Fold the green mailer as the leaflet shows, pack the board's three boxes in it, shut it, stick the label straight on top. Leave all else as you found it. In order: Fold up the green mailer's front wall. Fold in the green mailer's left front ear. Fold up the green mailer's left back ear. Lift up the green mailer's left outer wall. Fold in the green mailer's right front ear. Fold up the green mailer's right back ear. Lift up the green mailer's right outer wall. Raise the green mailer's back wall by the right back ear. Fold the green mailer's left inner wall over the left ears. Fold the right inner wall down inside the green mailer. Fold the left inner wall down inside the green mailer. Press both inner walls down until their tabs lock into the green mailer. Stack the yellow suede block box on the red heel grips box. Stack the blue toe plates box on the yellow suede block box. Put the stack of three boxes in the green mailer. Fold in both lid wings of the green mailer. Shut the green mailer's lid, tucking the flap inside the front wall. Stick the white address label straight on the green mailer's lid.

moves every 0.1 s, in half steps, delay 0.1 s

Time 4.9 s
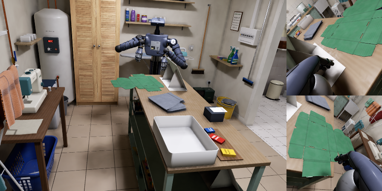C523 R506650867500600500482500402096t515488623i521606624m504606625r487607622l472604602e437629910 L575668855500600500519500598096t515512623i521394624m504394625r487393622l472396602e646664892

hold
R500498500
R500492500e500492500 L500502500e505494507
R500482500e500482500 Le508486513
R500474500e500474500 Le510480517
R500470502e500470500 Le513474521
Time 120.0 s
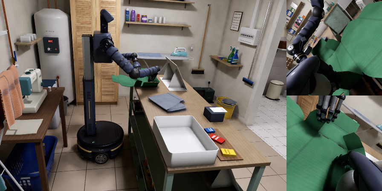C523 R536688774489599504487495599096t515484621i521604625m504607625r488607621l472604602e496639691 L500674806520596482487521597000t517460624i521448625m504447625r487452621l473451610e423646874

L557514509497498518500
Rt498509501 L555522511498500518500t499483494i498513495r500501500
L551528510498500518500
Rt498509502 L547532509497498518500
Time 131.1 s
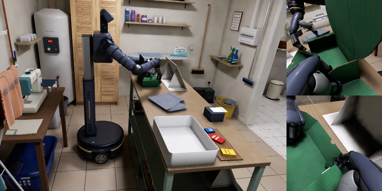C523 R546673762464593496571530564077t517498624i521591626m504591625r488592621l473594608e502628683 L519687809464589472475520595000t518461624i521449625m504448624r489460615l473451610e457644857

R510530500
R508528500
Rt498508501
Rt498511501i500498500
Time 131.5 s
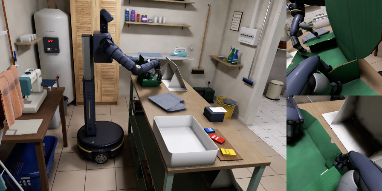C523 R547674762464593496571530564080t517496624i521591626m504591625r488592621l473594608e502628684 L519687809464589472475520595000t518461624i521449625m504448624r489460615l473451610e457644857

Rt498513501m500499500
Ri500498500
R507522497
R511510498502500500500t498511501m500501500
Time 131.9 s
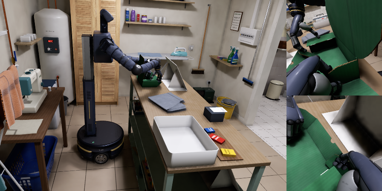C523 R547675762464593495571531563078t517496624i521589625m504590625r488592621l473594608e502628684 L519687809464589472475520595000t518461624i521449625m504448624r489460615l473451610e457644857

R513496494501500504500t498510501i500501500
R523490486500500508500t498507501
R531492478500500512500i500502500
R535496468500500510500t499502500m500502500
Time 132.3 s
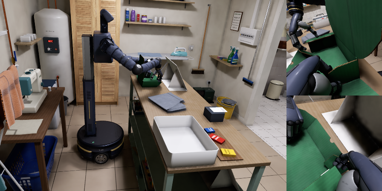C523 R548672760461592494570534563073t516502624i521589626m504590625r488592621l473594608e503627684 L519687809464589472475520595000t518461624i521449625m504448623r489460615l473451610e457644857

R534496462501500506500t499505500i500496500m500498500r500499500l500498501
R533500458504500503500t499506500i500492500m500494500l500486502
R533502456508500500500
R534502450516500493500 L497542506502500502500
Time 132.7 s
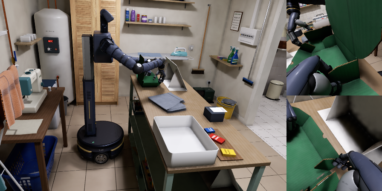C523 R553670752456590495568536564067t515505624i521586626m504588625r488591621l473588609e503625682 L519687809464589472475520595000t518461624i521449625m504448623r489460615l473451610e457644857

R537502448521502486500t500495500i500508500m500507500r500501500l500510499 L495544505505500493500
R538504450526502483500i500509500 L493542505507498485500
R529506469519502487500 L495542505
Rr500501500l500504499
